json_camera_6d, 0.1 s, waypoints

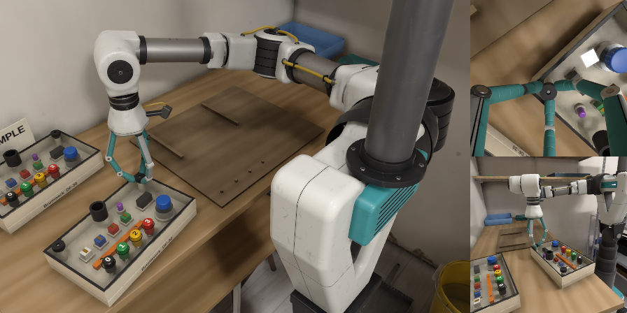R -226 47 946, -1 77 64, -26 61 -74, 17, tips 0 -15 199, 13 7 199, -12 9 199. Base. Camera 711, 0 -77 -64
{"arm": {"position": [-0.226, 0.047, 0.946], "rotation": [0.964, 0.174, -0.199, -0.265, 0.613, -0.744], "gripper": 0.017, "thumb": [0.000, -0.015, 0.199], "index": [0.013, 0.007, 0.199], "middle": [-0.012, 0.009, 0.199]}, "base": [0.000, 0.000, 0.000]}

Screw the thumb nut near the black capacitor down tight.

{"arm": {"position": [-0.225, 0.046, 0.945], "rotation": [0.935, 0.232, -0.270, -0.356, 0.593, -0.722], "gripper": 0.002, "thumb": [0.000, 0.003, 0.192], "index": [-0.012, 0.000, 0.189], "middle": [0.004, -0.014, 0.188]}, "base": [0.000, 0.000, 0.000]}
